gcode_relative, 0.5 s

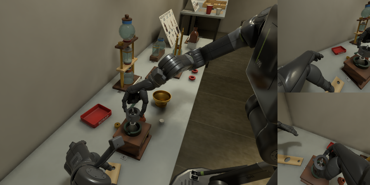R 458 45 185, 5 42 -91, 99 -11 1, 34, tips 16 12 124, 15 77 125, 6 45 62, -10 43 56, -22 42 51. L 518 253 162, -5 -56 -83, -92 34 -17, 96, tips 15 12 123, 21 -106 124, 4 -106 125, -13 -107 122, -28 -104 102. Base. Camera 310 547 650, 20 -79 -58, -96 -26 2

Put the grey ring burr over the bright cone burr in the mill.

T1 G91 G1 X-0.3 Y-0.1 Z-44.6 A0.0 B0.0 C0.0 S18.2
T2 G91 G1 X0.2 Y0.4 Z-0.2
